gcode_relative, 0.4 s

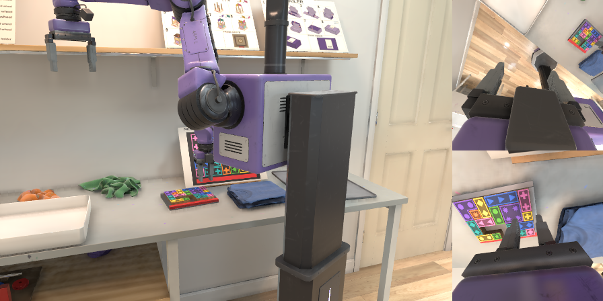R 487 -109 85, 1 0 -100, -32 -95 0, 34. L 443 408 539, 0 0 -100, 0 -100 0, 94. Base. Camera -539 753 526, 70 -67 -23, -69 -72 0

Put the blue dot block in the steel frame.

T1 G91 G1 X-38.9 Y-85.5 Z1.6 A0.1 B0.0 C0.3 S34.5
